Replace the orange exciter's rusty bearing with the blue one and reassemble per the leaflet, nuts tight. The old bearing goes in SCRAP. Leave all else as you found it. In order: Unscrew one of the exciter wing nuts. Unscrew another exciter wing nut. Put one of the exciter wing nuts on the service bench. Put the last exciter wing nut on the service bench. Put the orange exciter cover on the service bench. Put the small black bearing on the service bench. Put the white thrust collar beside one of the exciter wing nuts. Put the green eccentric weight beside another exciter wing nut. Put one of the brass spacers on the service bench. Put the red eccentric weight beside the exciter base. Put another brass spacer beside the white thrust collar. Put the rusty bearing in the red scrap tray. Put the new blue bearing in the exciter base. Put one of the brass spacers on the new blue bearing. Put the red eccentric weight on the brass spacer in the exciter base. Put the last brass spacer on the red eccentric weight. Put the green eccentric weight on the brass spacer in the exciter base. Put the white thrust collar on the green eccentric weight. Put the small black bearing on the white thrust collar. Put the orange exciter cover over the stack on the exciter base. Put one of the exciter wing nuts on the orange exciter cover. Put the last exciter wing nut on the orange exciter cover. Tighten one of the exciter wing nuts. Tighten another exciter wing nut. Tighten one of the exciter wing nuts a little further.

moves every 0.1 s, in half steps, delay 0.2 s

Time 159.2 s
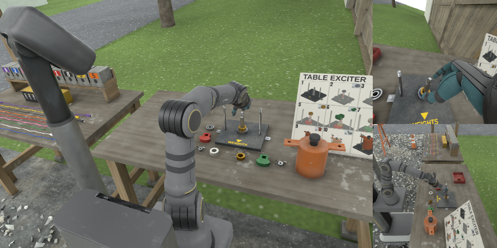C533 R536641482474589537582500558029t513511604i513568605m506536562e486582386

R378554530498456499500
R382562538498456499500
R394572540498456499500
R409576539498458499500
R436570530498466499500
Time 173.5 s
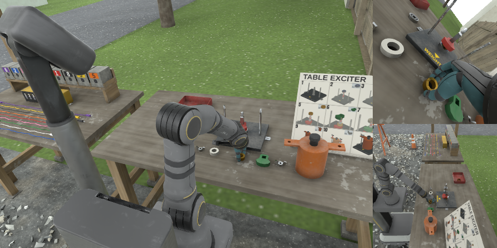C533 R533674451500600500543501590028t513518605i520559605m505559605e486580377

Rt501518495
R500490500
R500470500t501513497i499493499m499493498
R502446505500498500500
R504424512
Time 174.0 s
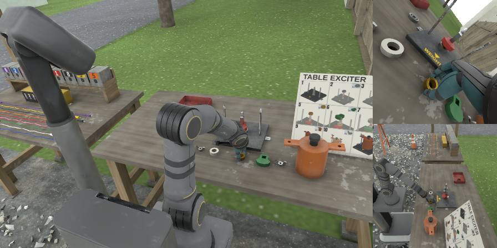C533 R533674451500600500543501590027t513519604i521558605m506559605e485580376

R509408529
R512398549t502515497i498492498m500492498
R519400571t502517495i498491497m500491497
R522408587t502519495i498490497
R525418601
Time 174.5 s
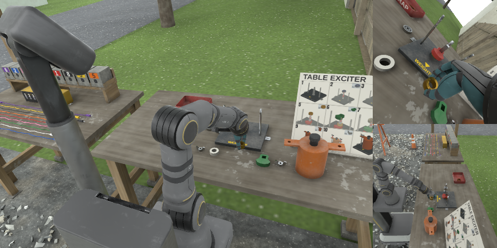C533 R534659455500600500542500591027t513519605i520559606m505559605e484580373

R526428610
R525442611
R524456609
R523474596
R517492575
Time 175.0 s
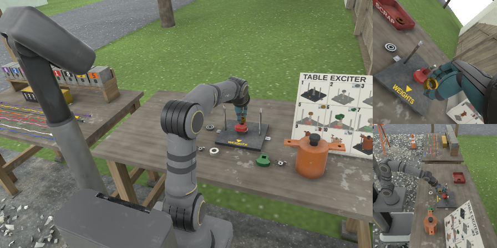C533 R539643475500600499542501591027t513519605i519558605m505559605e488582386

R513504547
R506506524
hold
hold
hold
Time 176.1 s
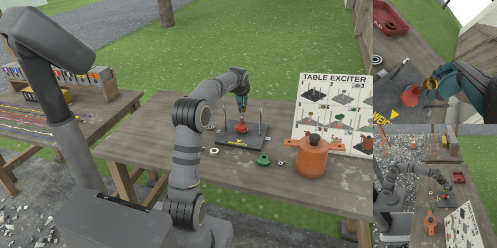C533 R542642489500600500542501591027t513519605i519558605m505559605e492588398

R502554501t500519495m500491497
R501556498
R501552498t500513497i500493499m500494498
R500544500
R502532501
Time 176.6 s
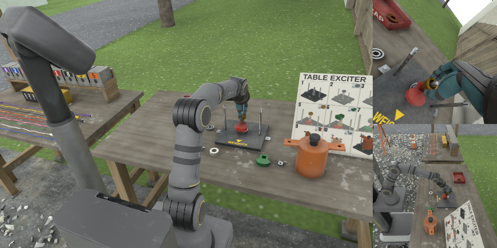C533 R542652489500600499543501590027t512519604i519558605m505559605e493589399

R502520501
hold
hold
R500500500
hold
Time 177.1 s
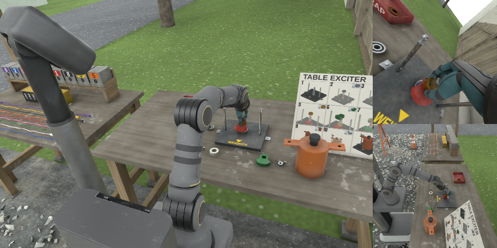C533 R542658489500600499543501590027t512519605i520558606m505559605e494589401

hold
Rt501507499i499497499m500497499
Rt501500500i500500501m500499500
Rt500499500i500501500m500501500
Rt500499500i500502500m500502500
Rt500499500m500503500
Rt500498500i500503500m500503500
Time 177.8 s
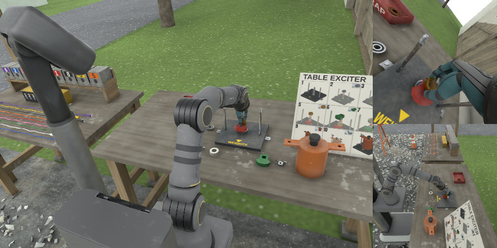C533 R542658489500600499543501590030t512517605i520559606m505560605e493589401

Rt500495500i500507500m500505500
Rt500496500i500506500
hold
Ri500501500
R501490498t501498500i500502500m500502500
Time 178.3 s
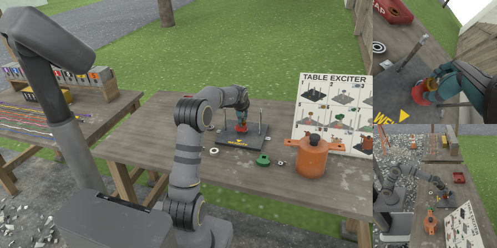C533 R542658489500600499543501590040t512513605i520566606m505565605e494589401

R501470498m500502500
R503444499
R502418501
R502412494t500495500i500505500m500505500
R503418486t500490500i500510500m500511500
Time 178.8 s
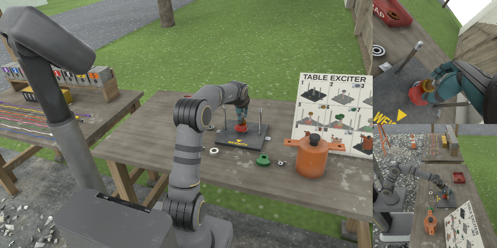C533 R542653489500600499543501590045t513511605i520568606m505568605e493589400

R509438465t500489500i500511500m500511500
R516456438
R525478409
R529494385
R532512371
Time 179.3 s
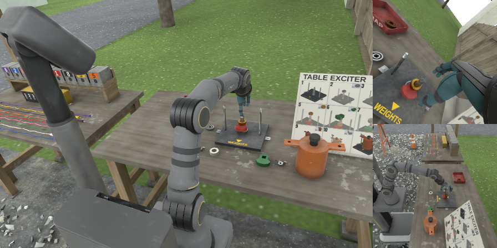C533 R543639483500600500543500590067t513499605i520580606m505579605e492586394

R534528367
R532546371
R531562379500500500500
R525580396
R520594416
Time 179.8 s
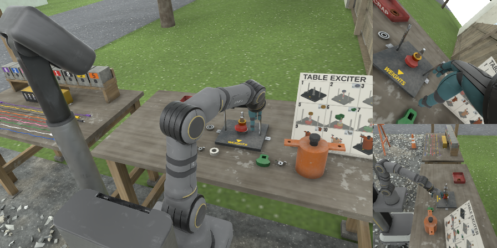C533 R550643457500600500543500590069t513499605i520580606m505580605e488581379

R515594442
R510584466
R506560483
hold
hold
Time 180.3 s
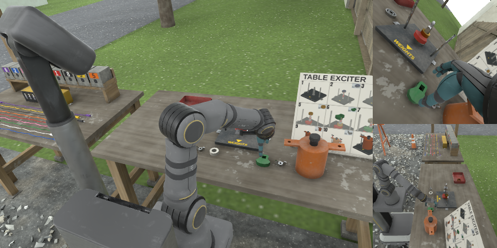C533 R553661443500600500543500590069t513499605i520580606m505580605e488580375

hold
hold
R500520500500498500500
R501538498500496500500
R501548498500496500500
R503546499500496500500
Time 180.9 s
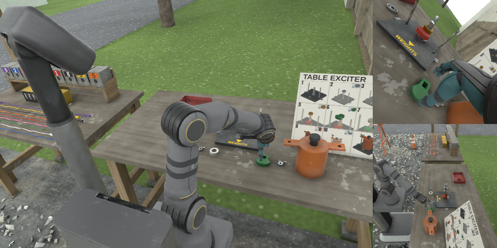C533 R553665442500600500542500591069t513499605i520580606m505580605e489581378

R502538501
R501532498
R501520498
R500510500
hold
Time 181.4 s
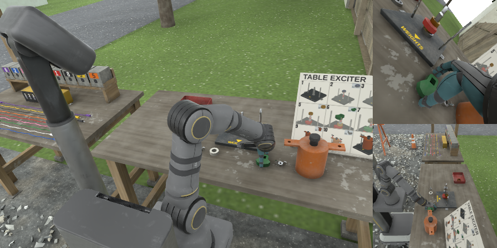C533 R553673442500600500540500591069t513499605i520580606m505580605e492582381

hold
Rt500501500m500497500
Rt500504500i500497499m500495500
Rm500495500
Rt500503500i500497500m500495500
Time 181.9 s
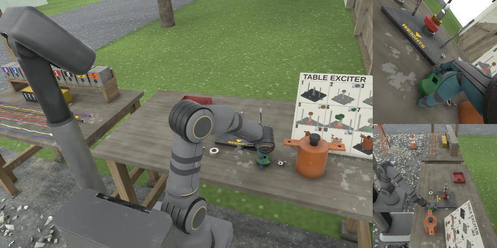C533 R553674442500600500540500591067t513499605i520580606m505578605e493582381

Rt500503500i500495500m500495500
Rt500503500i500495500m500495500
Rt500503500i500496500m500495500
Rt500503500i500495500m500501500
Rt499500500i500495500m500501500
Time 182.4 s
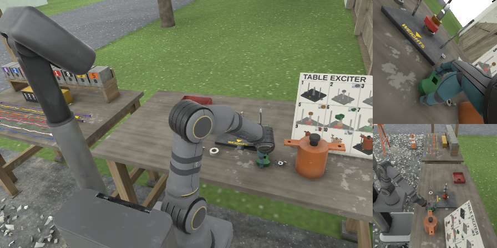C533 R553674442500600500540500591055t513504605i520573605m505571605e493582381

Rt500498500i500495500
Rt500505500i499498500m500496500
Rt501516499i499495500m500492499
Rt502526497i499491499m500488498
Rt502525496i499489498m500489497
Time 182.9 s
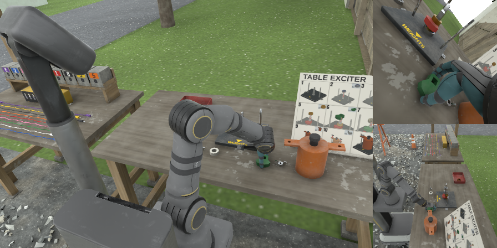C533 R553674442500600500540500591052t513505605i520569605m505570605e493582381

Rt501526496i499486498m500487497
Rm500486497
R500496500
R500478500
R501456503
R496428516
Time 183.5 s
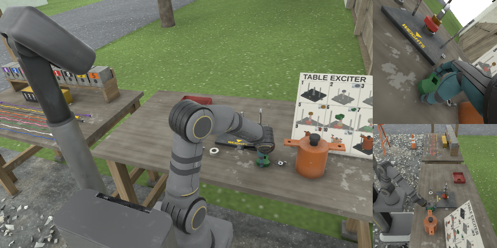C533 R553674442500600500540500591049t513507605i520569605m506569605e493582381

R492410533
R483400558500502500500
R479400582
R472408599
R470416611
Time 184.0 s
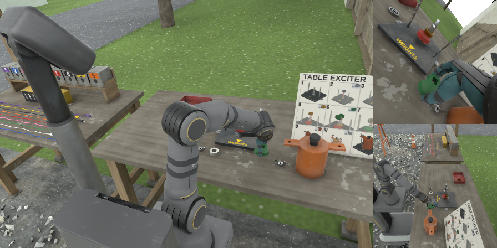C533 R552661446500600500540500592049t513507605i520569605m506569605e489580377

R466426617500502500500
R464434621
R465446619e505520568
R468460612502502501500
R473480590t503526496m499487497
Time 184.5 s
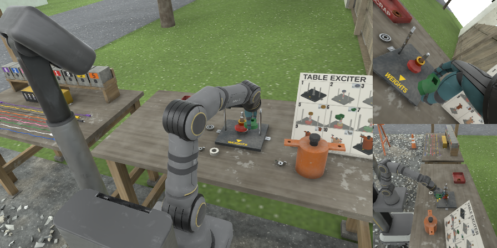C533 R546644468500600500541500591049t513507605i520569605m506569605e489582384

R480498565
R491504537
R496504518
hold
hold
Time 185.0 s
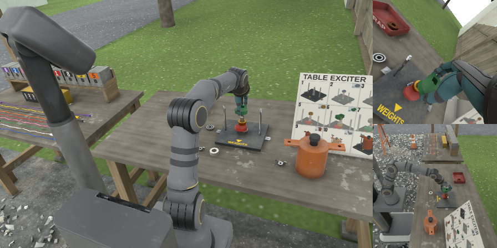C533 R541640486500600500542500591049t514507605i520569605m505569605e490586395

hold
hold
R503508499500498500500t500526496
R504518499500494500500
R504528499
R504532499
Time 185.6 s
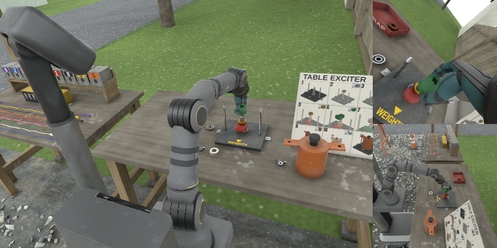C533 R540640487500600500542500591049t514507605i520569605m505569605e490586396

R503536499
R501542498
R500542500
R500540500
R502534501
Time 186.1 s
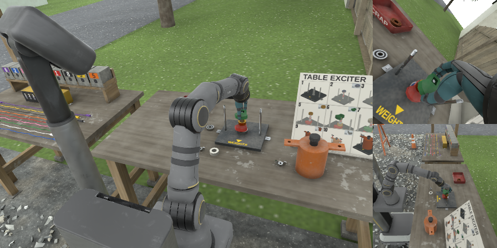C533 R541647487500600500540500592049t513507605i520569605m505569605e491587397

R501528498
R501518498
hold
hold
hold
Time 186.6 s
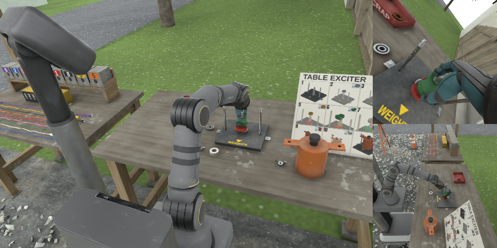C533 R541655487500600500540500592049t513507605i520569605m505569605e492588398

Rt500513499i500494500m500493499
Rt501500500i500499500m500499500
Rt500499500i500501500m500501500
Rt500499500i500502500m500502500
Rt500499500i500502500m500502500
Rt500498500i500503500m500503500
R502500501t500496500i500506500m500506500
Ri500505500
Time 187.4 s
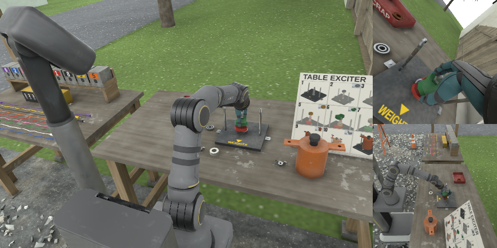C533 R541655487500600500540500592055t513504605i520571605m505571605e492588398

Rt499499500
hold
R500490500t500499500i500502500m500502500
R500472500t500499500
R500448500
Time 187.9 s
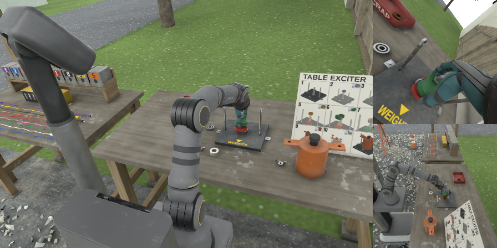C533 R541655487500600500540500592063t513501605i520577605m505577605e492588398

R502428501
R494426493t500504500i500495500m500495500
R480440484
R456462469t500504500i500495500m500495500
R432488454500502500500t500504500i500497500m500497500
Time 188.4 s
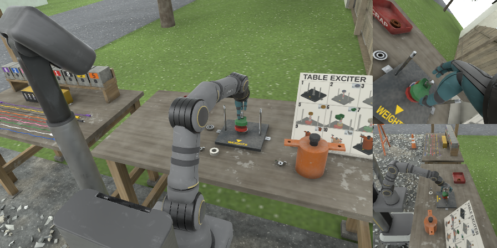C533 R540644486500600500540500592061t513502605i520576605m505576605e491587396

R413510441t500502500
R401528432t500510500i499495500m500495499
R400544429497502501500t500501500i500499500m500499500
R402558430497502501500i500501500m500501500
R410572437t500497500
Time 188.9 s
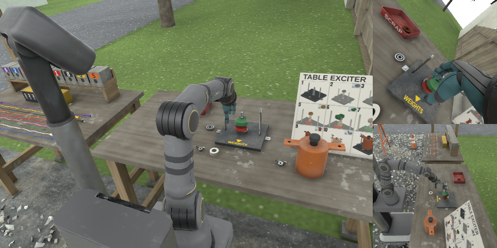C533 R525643476500600501541499591048t513509605i520570605m505570605e485581383

R424584447
R444584460500502500500
R466574477
R483552489
R495530496
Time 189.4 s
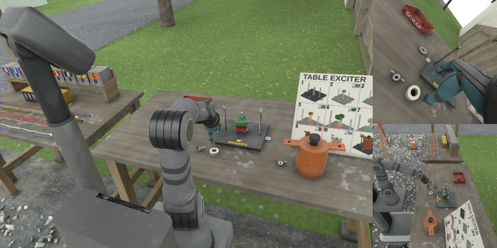C533 R509659465501600500542499591052t513507605i520572605m505572605e481579371

hold
hold
hold
hold
hold
R500518500499500502500
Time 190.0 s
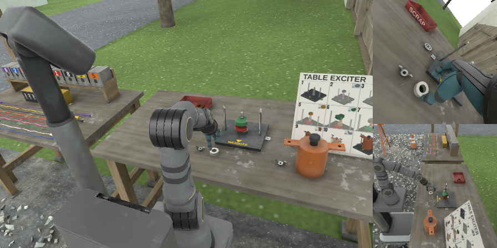C533 R507664464500600500542500591052t513507605i520572605m505572605e481579372

R500538500
R503548499
R503546499
R503538499
R500530500
R500518500
